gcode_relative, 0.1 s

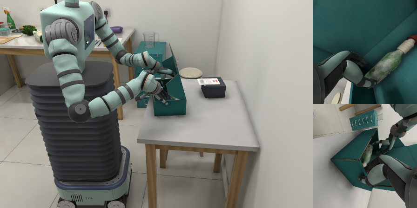R 473 -173 814, 55 -4 -83, 8 100 0, 5, tips 11 29 104, 15 45 105, 4 47 105. L 497 29 812, 22 2 -97, -95 -22 -22, 52, tips 12 -7 105, 18 -72 106, 4 -71 105. Base. Camera 445 -1207 1420, -2 86 -51, 100 1 -1

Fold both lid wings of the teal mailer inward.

T1 G91 G1 X0.0 Y0.0 Z0.0 A0.0 B0.0 C0.0 S0.0
T2 G91 G1 X2.5 Y0.0 Z-9.3 A0.0 B0.0 C-0.1 S52.2
